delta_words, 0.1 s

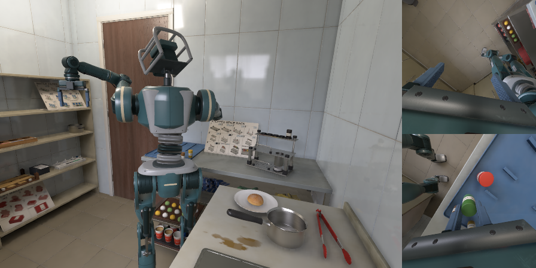R -185 421 1425, -1 100 0, -48 0 88, 31. L -662 94 1053, 0 100 0, 97 0 25, 110. Base. Camera 519, 1 22 98, 100 -3 0

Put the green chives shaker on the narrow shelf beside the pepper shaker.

R up 40 tipaway 0 close 30 L right 0 B500500500
